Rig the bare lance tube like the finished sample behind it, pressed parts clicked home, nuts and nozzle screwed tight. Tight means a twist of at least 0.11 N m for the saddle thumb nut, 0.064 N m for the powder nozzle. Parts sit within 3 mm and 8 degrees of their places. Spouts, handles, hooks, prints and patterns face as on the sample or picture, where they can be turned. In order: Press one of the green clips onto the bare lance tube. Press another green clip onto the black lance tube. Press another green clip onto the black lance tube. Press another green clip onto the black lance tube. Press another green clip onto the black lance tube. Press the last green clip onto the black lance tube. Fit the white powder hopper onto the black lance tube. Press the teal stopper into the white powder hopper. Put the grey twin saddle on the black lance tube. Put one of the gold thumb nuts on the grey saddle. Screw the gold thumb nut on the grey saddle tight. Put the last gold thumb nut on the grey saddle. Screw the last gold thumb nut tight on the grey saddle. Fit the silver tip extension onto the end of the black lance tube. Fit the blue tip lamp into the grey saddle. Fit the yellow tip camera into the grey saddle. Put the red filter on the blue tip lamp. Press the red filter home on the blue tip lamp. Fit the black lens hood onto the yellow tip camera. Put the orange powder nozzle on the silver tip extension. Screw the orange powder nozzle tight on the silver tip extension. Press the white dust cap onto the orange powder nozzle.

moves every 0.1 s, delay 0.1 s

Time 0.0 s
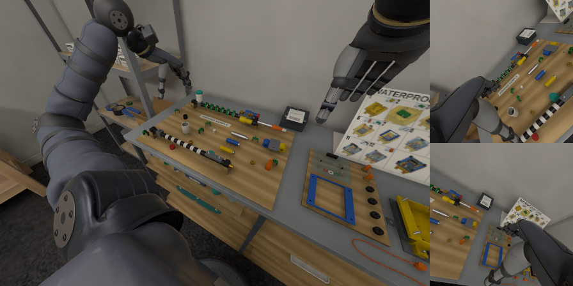C544 R555533311500600500569500572096t515488623i521606624m504606625r487607622l472604602e592498233 L467553372500600500431500427096t515512623i521394624m504394625r487393622l472396602e400559325 E543544

hold
R500498500 L500498500
R500493500e500493500 L500493500e500493500
R500486500e500486500 L500486499e500486500
R500480499e500481500 L500480499e500481500
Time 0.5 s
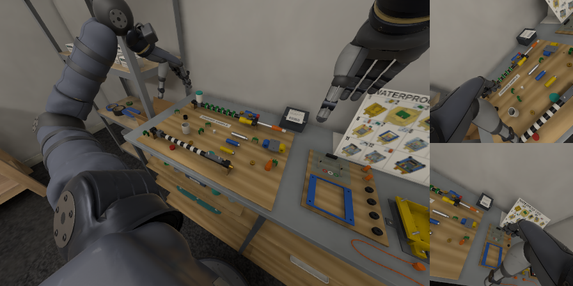C544 R555533311500600500569500572096t515488623i521606624m504606625r487607622l472604602e592498233 L467553371500600500431500427096t515512623i521394624m504394625r487393622l472396602e400559325 E543544

R500476499e499479500 L500476499e501478502
R500476499e499478500 L501475500e501477502
R500477500e499478500 L501477500e501478501
R500478500e500479500 L500479500e500479500
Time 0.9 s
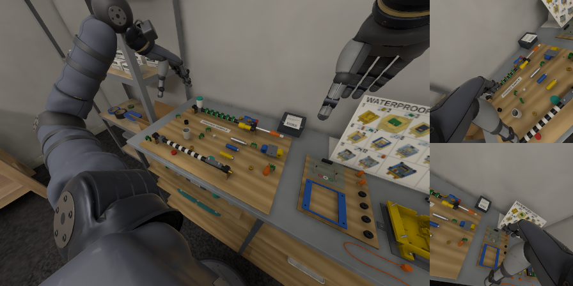C544 R555532311500600500569500572096t515488623i521606624m504606625r487607622l472604602e592499233 L467552372500600500431500427096t515512623i521394624m504394625r487393622l472396602e400559326 E543544

R500479500e500479500 L500479500e500479500
R500480499e500479500 L500479500e500480499
R500480499e500479500 L500480500e499480499
R500479500e500479500 L500479500e500479500
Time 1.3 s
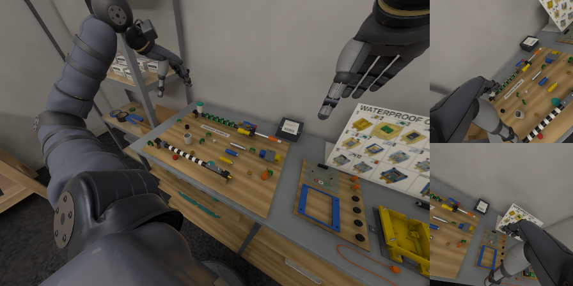C544 R555531311500600500569500572096t515488623i521606624m504606625r487607622l472604602e592499233 L467551372500600500431500427096t515512623i521394624m504394625r487393622l472396602e401559326 E543544

R500479500e500479500 L500478499e500479500
R500480500e500479500 L500479499e500479500
R500480500e500479500 L500480500e500480499
R500480500e501480500 L500481500e499480499
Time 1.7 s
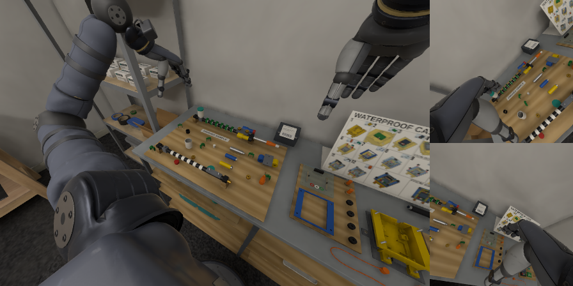C544 R555532311500600500569500572096t515488623i521606624m504606625r487607622l472604602e592499233 L467552371500600500431500427096t515512623i521394624m504394625r487393622l472396602e400559326 E543544

R500484500e502481500 L500484500e498482498
R500490499e502486500 L500490500e498488497
hold
R501500500
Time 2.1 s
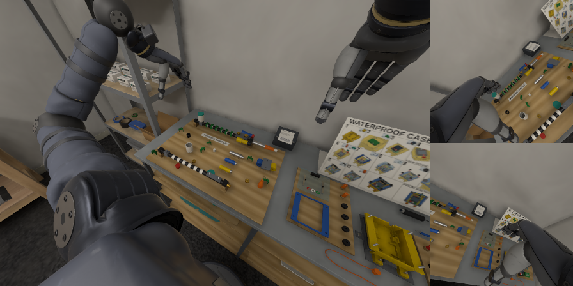C544 R555533311500600500569500572096t515488623i521606624m504606625r487607622l472604602e592499233 L467553372500600500431500427096t515512623i521394624m504394625r487393622l472396602e400559325 E543544

hold
hold
hold
B500500499
B498500492
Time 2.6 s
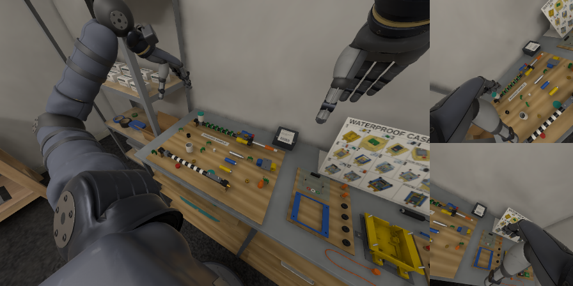C544 R556533311500600500569500572096t515488623i521606624m504606625r487607622l472604602e592499233 L467553372500600500431500427096t515512623i521394624m504394625r487393622l472396602e400559325 E543544

B496500482
B494500471
R501499498 L502499498 B492500462
B490500453
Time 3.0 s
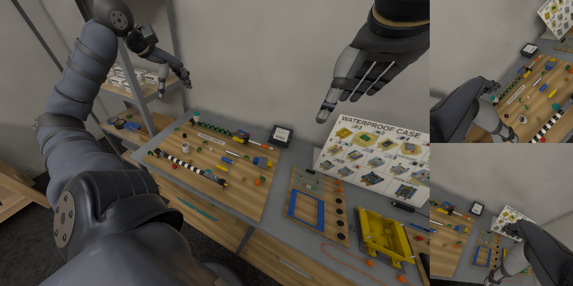C544 R556533311500600500569500572096t515488623i521606624m504606625r487607622l472604602e592499233 L467553372500600500431500427096t515512623i521394624m504394625r487393622l472396602e400559325 E543544

B489501444
B487501437
R501500499 L501500500 B486501432
B485501428
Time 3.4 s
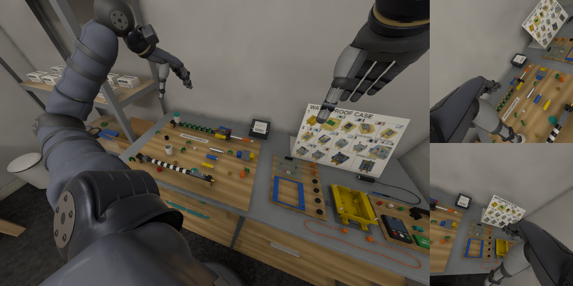C544 R556533311500600500569500572096t515488623i521606624m504606625r487607622l472604602e592498233 L468553371500600500431500427096t515512623i521394624m504394625r487393622l472396602e400559325 E543544

B484501423
L501499499 B483501421
B483501420
B483501420
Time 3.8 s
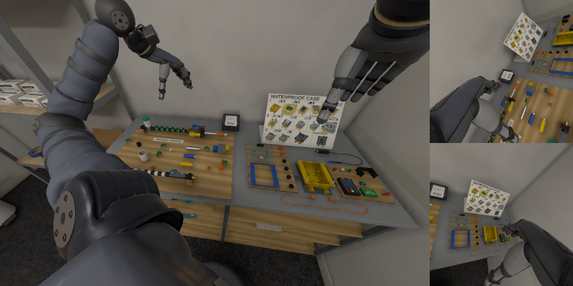C544 R556533311500600500569500572096t515488623i521606624m504606625r487607622l472604602e592499233 L468553372500600500431500427096t515512623i521394624m504394625r487393622l472396602e400559325 E543544

B484501422
B485501426
B485501431
L499500500 B486501436
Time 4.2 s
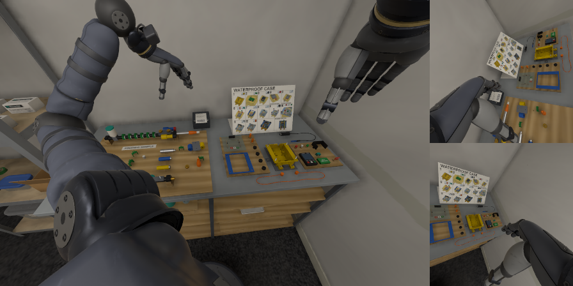C544 R556533311499600500569500572096t515488623i521606624m504606625r487607622l472604602e592499230 L468553372500600500431500427096t515512623i521394624m504394625r487393622l472396602e402559327 E543544

B488501443
B490501452
B492501461
R499500501 L499500501 B494501471
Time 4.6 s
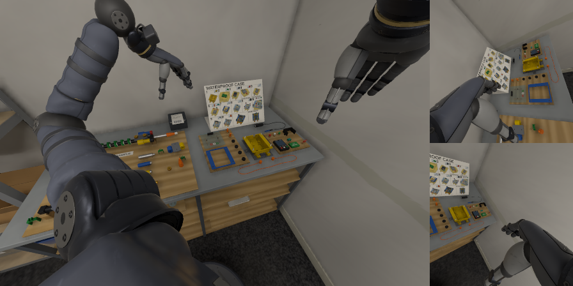C544 R556533311499600500569500572096t515488623i521606624m504606625r487607622l472604602e592499233 L468553372500600500431500427096t515512623i521394624m504394625r487393622l472396602e400559326 E543544

B496500481
B498500491
R499500501 L498500500 B495500497
B485500500
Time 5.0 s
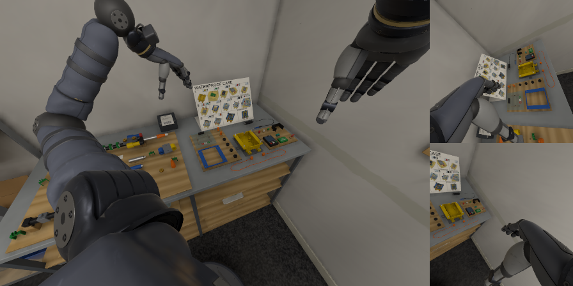C544 R556533311499600500569500572096t515488623i521606624m504606625r487607622l472604602e592499233 L468553372500600500431500427096t515512623i521394624m504394625r487393622l472396602e400559325 E543544

B472500501
B459500501
B449500501
B442500501
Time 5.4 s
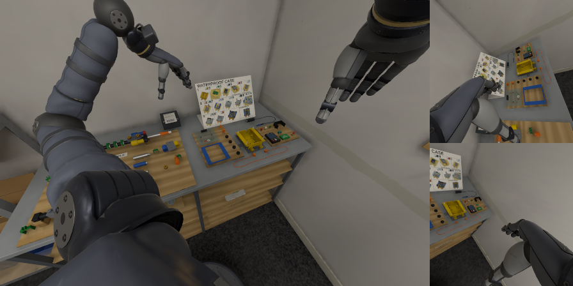C544 R555534311499600499569501572096t515488623i521606624m504606625r487607622l472604602e589498230 L467554371500600500431500427096t515512623i521394624m504394625r487393622l472396602e397559322 E543544

B439500501
B438500501
B441500501
B447500500
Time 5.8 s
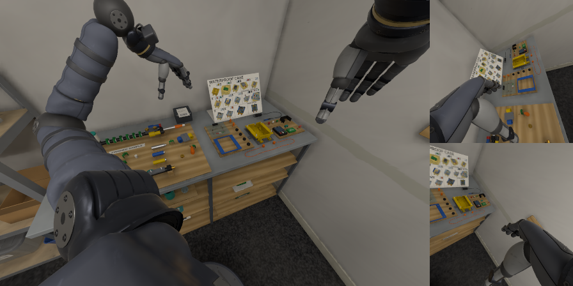C544 R555533311500600500569500572096t515488623i521606624m504606625r487607622l472604602e592499233 L467553372500600500431500427096t515512623i521394624m504394625r487393622l472396602e400559326 E543544

B456500500
B467500500
B480500500
B493500501
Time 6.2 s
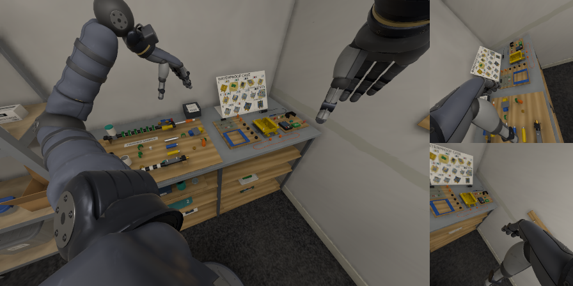C544 R556533311500600500569500572096t515488623i521606624m504606625r487607622l472604602e593499234 L468553372501600500431501427096t515512623i521394624m504394625r487393622l472396602e401559327 E543544

L504502504 B499500506
B499500515
B496500527
R495498497 L495499497 B493500537
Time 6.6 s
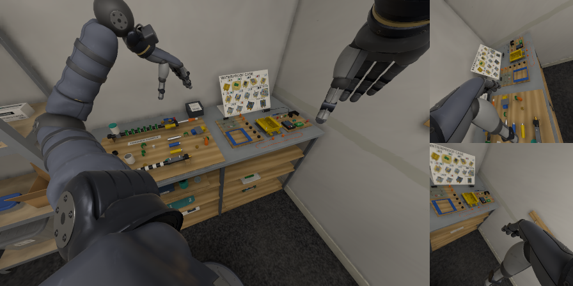C544 R555534311499600500569501572096t515488623i521606624m504606625r487607622l472604602e591498233 L467554371500600500431500427096t515512623i521394624m504394625r487393622l472396602e397559323 E543544

B491500546
B490500554
R500500501 L500500500 B490500562
B489499568
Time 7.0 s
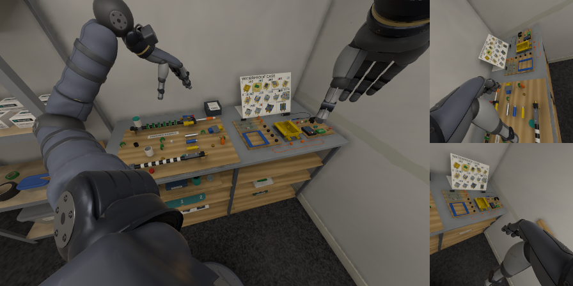C544 R555533311500600500569500572096t515488623i521606624m504606625r487607622l472604602e592499234 L467553372500600500431500427096t515512623i521394624m504394625r487393622l472396602e400559325 E543544

B488499573
L498499499 B486499577
B486499580
B486499581
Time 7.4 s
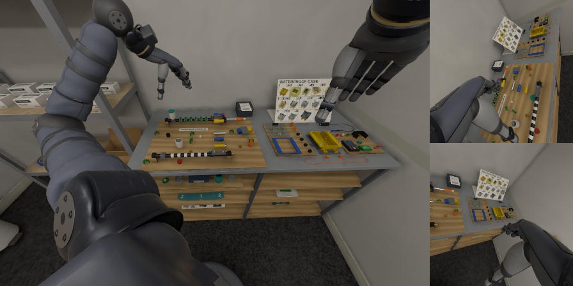C544 R555533311499600500569501572096t515488623i521606624m504606625r487607622l472604602e591498233 L467553371500600500431500427096t515512623i521394624m504394625r487393622l472396602e399559325 E543544

B486499581
B486499579
B487499576
B488499572
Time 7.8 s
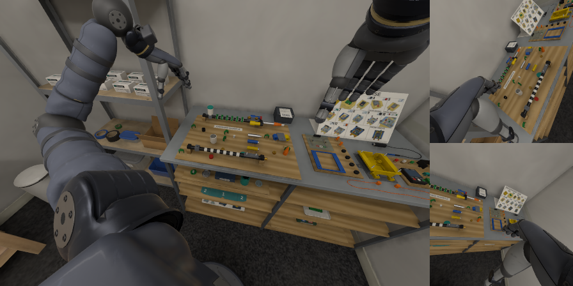C544 R555533311500600500569500572096t515488623i521606624m504606625r487607622l472604602e591498236 L467553371500600500431500427096t515512623i521394624m504394625r487393622l472396602e396559322 E543544

B489499566
B489499559
B491499551
B492500543
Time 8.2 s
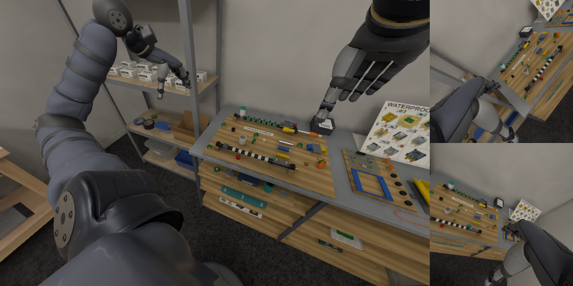C544 R555533311500600500569500572096t515488623i521606624m504606625r487607622l472604602e592498235 L467553371500600500431500427096t515512623i521394624m504394625r487393622l472396602e398559323 E543544

L502500499 B494500533
L503500500 B496500524
R502500499 B498500514
L503500501 B501500506
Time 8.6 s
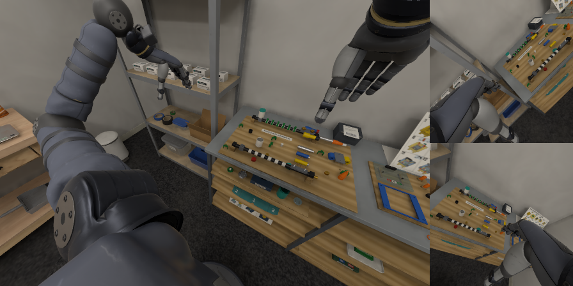C544 R555533311500600500569500572096t515488623i521606624m504606625r487607622l472604602e592498234 L467553371500600500431500427096t515512623i521394624m504394625r487393622l472396602e400559325 E543544

B510500504
B522500510
B535500517
B546501523
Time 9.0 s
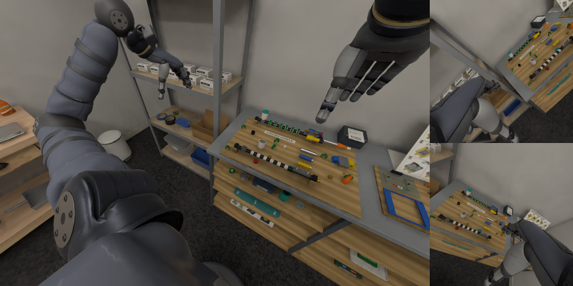C543 R555533311500600500569500572096t515488623i521606624m504606625r487607622l472604602e593499235 L468553372501600500431501427096t515512623i521394624m504394625r487393622l472396602e401559327 E543544

L502502505 B555501527
B560501529
L500500500 B563502531
B563502532
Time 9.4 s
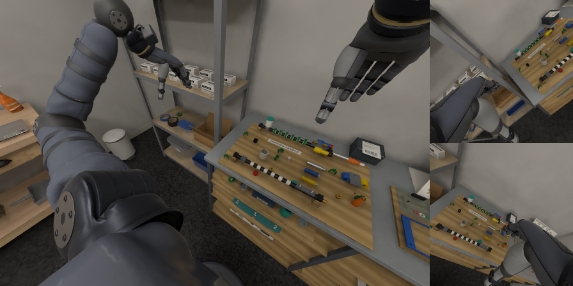C544 R555533311500600500569500572096t515488623i521606624m504606625r487607622l472604602e594498237 L467553372500600500431500427096t515512623i521394624m504394625r487393622l472396602e401559326 E543544

B560502529
B554501525
B545501522
B535501517
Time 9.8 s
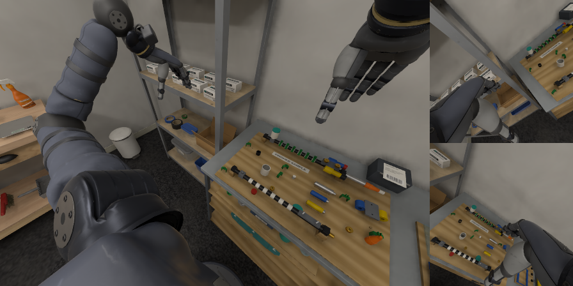C544 R555533311499600500569501572096t515488623i521606624m504606625r487607622l472604602e593498235 L467554371500600500431500427096t515512623i521394624m504394625r487393622l472396602e400559325 E543544

L498498496 B523500512
B510500504
hold
hold
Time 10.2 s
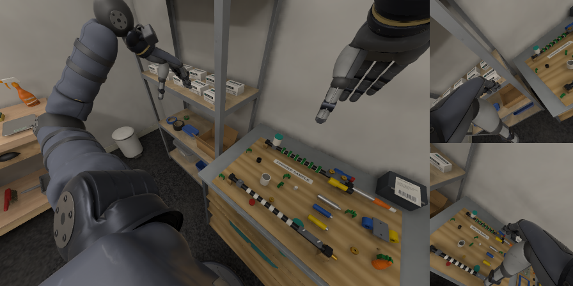C544 R555533311499600499569501572096t515488623i521606624m504606625r487607622l472604602e591498232 L467554371500600500431500427096t515512623i521394624m504394625r487393622l472396602e399559324 E543544

B500500500 E493501
E471504
E439509
E406513
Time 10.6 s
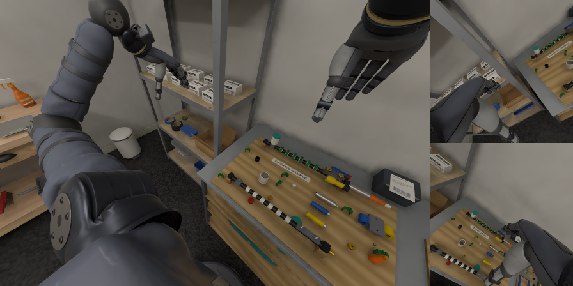C544 R550533314500600500564500576096t515488623i521606624m504606625r487607622l472604602e592498239 L458553369500600500436500423096t515512623i521394624m504394625r487393622l472396602e394559319 E540545

E384516
E378517
E391515
E420511
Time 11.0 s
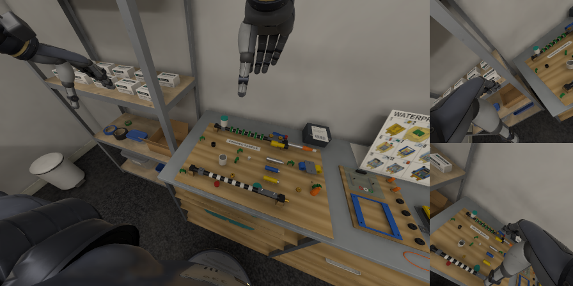C547 R512532328500600500528500596096t515488623i521606624m504606625r487607622l472604602e580497276 L406552341500600500472500404096t515512623i521394624m504394625r487393622l472396602e367558270 E516548

hold
hold
hold
hold
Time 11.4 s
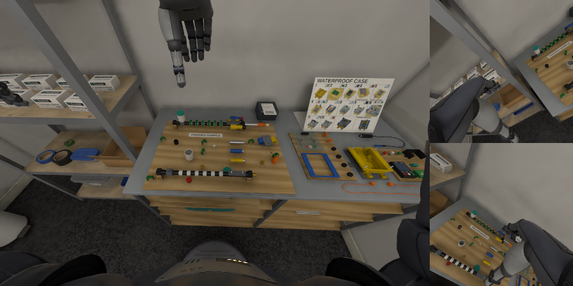C550 R485531328500600500501500600096t515488623i521606624m504606625r487607622l472604602e565496296 L380551312500600500499500400096t515512623i521394624m504394625r487393622l472396602e362557232 E500550

hold
hold
hold
hold
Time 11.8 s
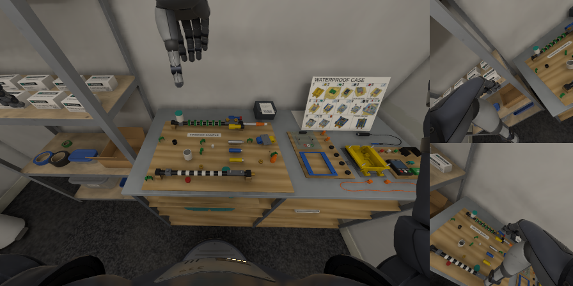C550 R485531328500600500501500600096t515488623i521606624m504606625r487607622l472604602e565496297 L379551311500600500500500400096t515512623i521394624m504394625r487393622l472396602e362557232 E500550

L500501500
L501502501
L501504503500501500500
L501506505
L501509506500501499500e501504503
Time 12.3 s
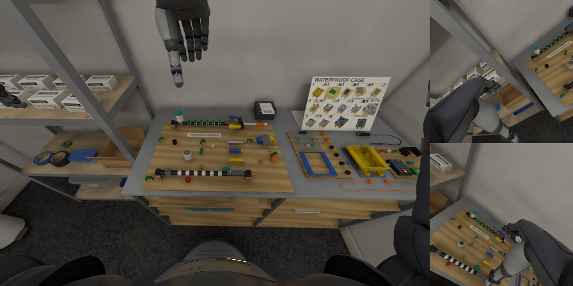C550 R485531328500600500501500600096t515488623i521606624m504606625r487607622l472604602e565496297 L379552312500600500499500400096t515512623i521394624m504394625r487393622l472396602e362557232 E500550

L502511507499501499500e500506503
L503512508500502499500e500506502
L504514509500502499500e500507501
L504514510500503499500e501505504
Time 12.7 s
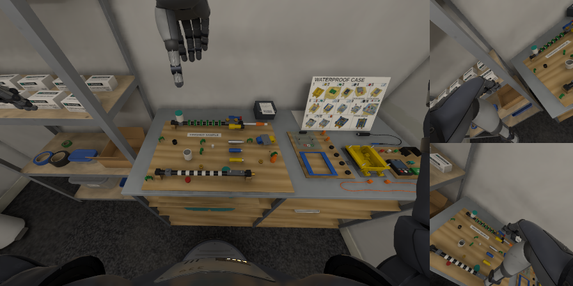C550 R485531328500600500501500600096t515488623i521606624m504606625r487607622l472604602e565496296 L380557316502600499497500400096t515512623i521394624m504394625r487393622l472396602e362559233 E500550

L505516511500503500500e501506505
L507519512500503499500e501508504
L509521513500504499500e501509506
L510520514500504499500e501508507
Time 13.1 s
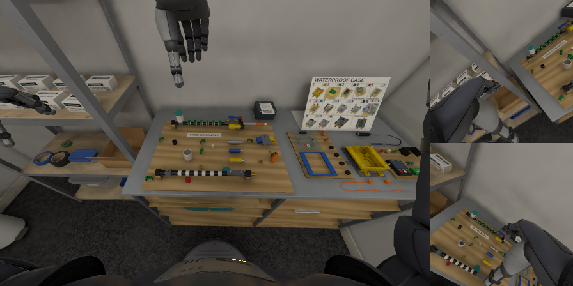C550 R485531328500600500501500600096t515488623i521606624m504606625r487607622l472604602e565496297 L383565321503600499492499400096t515512623i521394624m504394625r487393622l472396602e362563235 E500550

L512521514500505499500e501508507
L514522514500505499500e501508507
L515523514501505499500e502508509
L516523514501506499500e502508508
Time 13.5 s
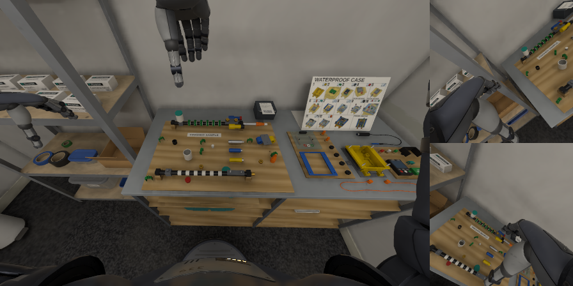C550 R485531328500600500501500600096t515488623i521606624m504606625r487607622l472604602e565496296 L388573326504600498486499401096t515512623i521394624m504394625r487393622l472396602e363565237 E500550

L518523514500507500500e502509511
L520522514500507500500e502508512
L521521513501507500500e502507510
L521521512501507500500e502506510
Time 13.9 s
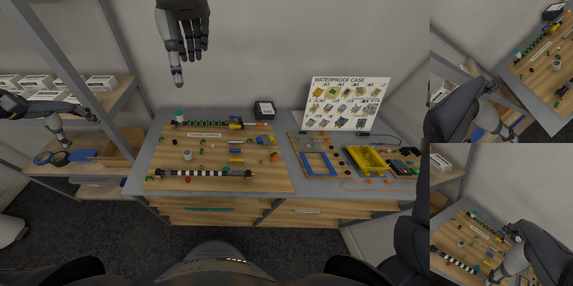C550 R485531328500600500501500600096t515488623i521606624m504606625r487607622l472604602e565496296 L396585333504600498475499403096t515512623i521394624m504394625r487393622l472396602e363569243 E500550

L522520510501507500500e502506510
L521519510501507500500e502505511
L521518509501507500500e502503511
L520516508501506500500e502502510
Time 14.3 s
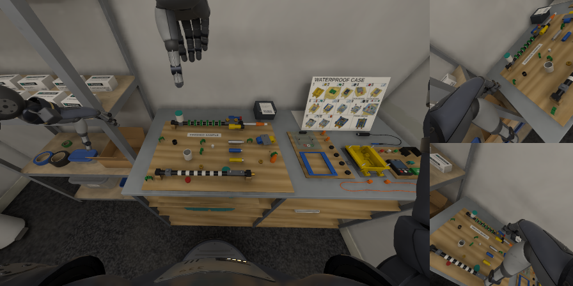C550 R485531328500600500501500600096t515488623i521606624m504606625r487607622l472604602e565496297 L404592337503600499466500406096t515512623i521394624m504394625r487393622l472396602e364570246 E500550

L519515506501506501500e502502509
L518514505500506501500e502501510
L517513505500506501500e501499509
L514511504501505501500e501498507
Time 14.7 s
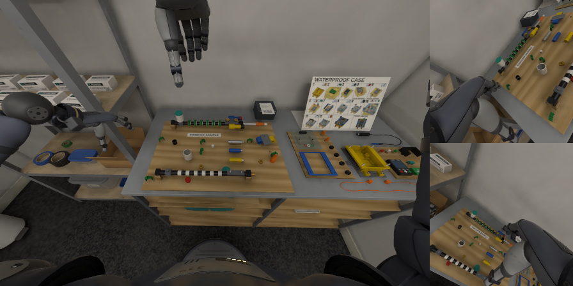C550 R485531328500600500501500600096t515488623i521606624m504606625r487607622l472604602e565496297 L413599340502600499457500410096t515512623i521394624m504394625r487393622l472396602e365571251 E500550

L512509503501504501500e501499506
L511508502501504500500e501499505
L509507501500503500500e501499505
L507505500500502500500e500499502
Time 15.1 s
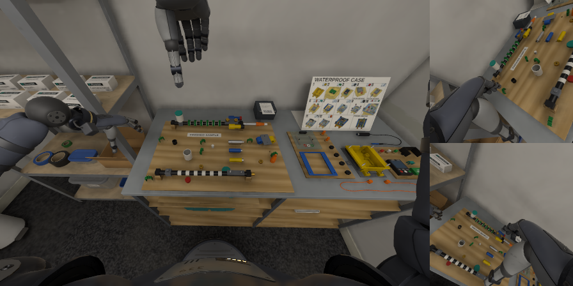C550 R485531328500600500501500600096t515488623i521606624m504606625r487607622l472604602e565496296 L418603342501600500450500413096t515512623i521394624m504394625r487393622l472396602e366571254 E500550

L505503501501502500500e500500501
L503502500e500499501
Le500498501
hold
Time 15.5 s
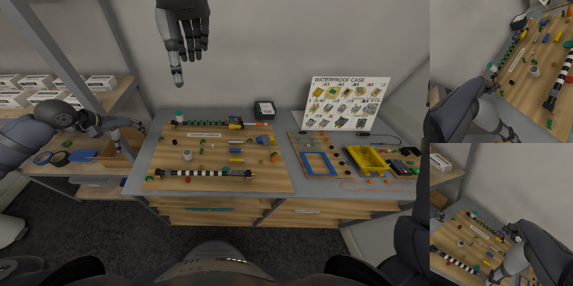C550 R485531328500600500501500600096t515488623i521606624m504606625r487607622l472604602e565496296 L421605342500600500448500415096t515512623i521394624m504394625r487393622l472396602e366570255 E500550

hold
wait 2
R499502499498500501500
R497504496496499504500
R495506493493498507500
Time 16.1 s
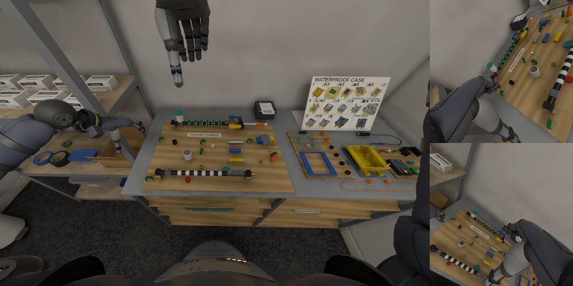C550 R485531328499600499501501600096t515488623i521606624m504606625r487607622l472604602e565497297 L421605342500600500448500414096t515512623i521394624m504394625r487393622l472396602e366570255 E500550

R493508490490498509500e507507505
R490510486487498512500e509508505
R488509482483498515500e511512508
R487507478480499517500e513516510
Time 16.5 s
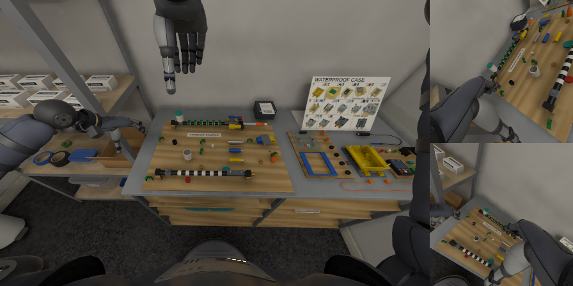C550 R480535321483597481496518598096t515488623i521606624m504606625r487607622l472604602e569501300 L421605342500600500448501414096t515512623i521394624m504394625r487393622l472396602e366570255 E500550

R486503475477499520500e516519511
R486498472473500522500e518522511
R487491471469502524500e519525511
R489483472466503525500e521528510
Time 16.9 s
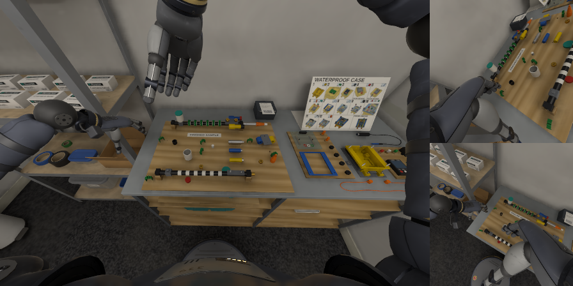C550 R472535309456574449485550585096t515488623i521606624m504606625r487607622l472604602e576511305 L421605342500600500448501414096t515512623i521394624m504394625r487393622l472396602e366570255 E500550

R492474474463505526500e522530509
R497465480459507527500e524533508
R503457488456508527500e525535506
R510451499453509526500e524537504
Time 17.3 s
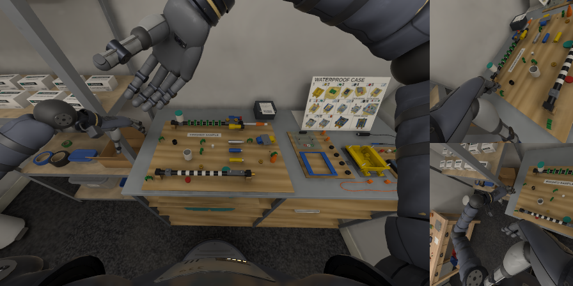C550 R468523299434524429468577556096t515488623i521606624m504606625r487607622l472604602e584520307 L421605342501600500448501414096t515512623i521394624m504394625r487393622l472396602e366570255 E500550

R518449511450510525500e524538501
R526451525447510523500e527539497
R533457539445510522500e527539494
R539467550443510521500e527541491
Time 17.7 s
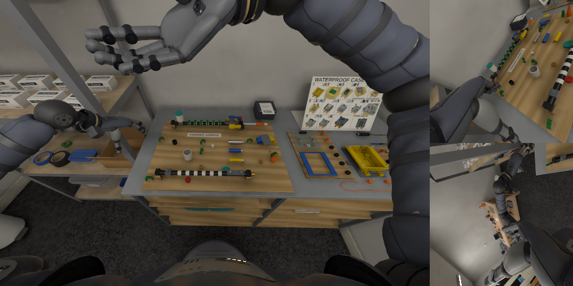C550 R477496306431442457438578495096t515488623i521606624m504606625r487607622l472604602e597540307 L421605342500600500448501414096t515512623i521394624m504394625r487393622l472396602e366570255 E500550

R544480559441510519500e525538488
R548495565441509517500e524537485
R550511567441508516500e524536482
R550529565440507515500e525533478
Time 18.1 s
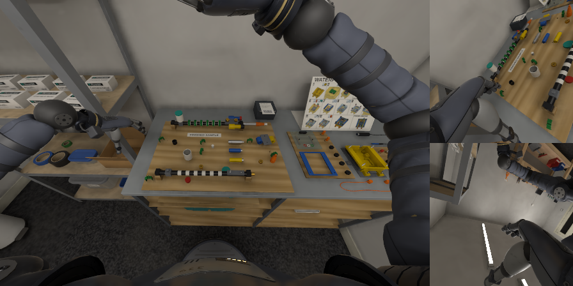C550 R497489335450419532417533454096t515488623i521606624m504606625r487607622l472604602e608555300 L421605342500600500448501414096t515512623i521394624m504394625r487393622l472396602e365570255 E500550

R549545560440506514500
R547560552441506512500
R546574543440507512500 L500500500
R546585532439508512500e520523470
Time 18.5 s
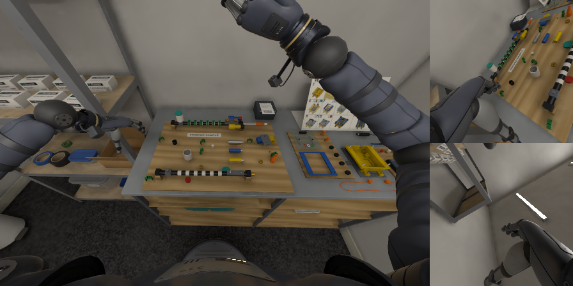C550 R519513362469469590412473460096t515488623i521606624m504606625r487607622l472604602e618567288 L421605342500600500448501414096t515512623i521394624m504394625r487393622l472396602e365570255 E500550

R545591520440509511500e518520470
R544591507444510509500e516516470
R542587496449512507500e515511471
R541580488454514504500e514506473
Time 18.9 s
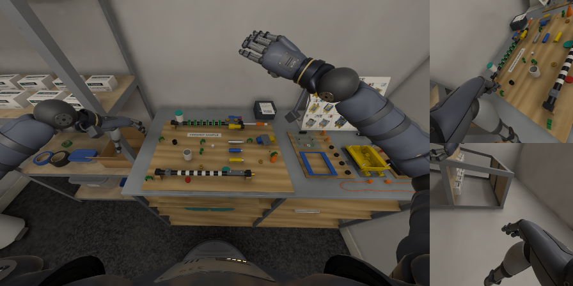C550 R539555368481547586418444511096t515488623i521606624m504606625r487607622l472604602e626574275 L420605342500600500448501414096t515512623i521394624m504394625r487393622l472396602e365570255 E500550

R540572481458514502500e512503475
R538563476462514501500e511500477
R535555473467514500500e509499479
R531546471471513499500e508499481
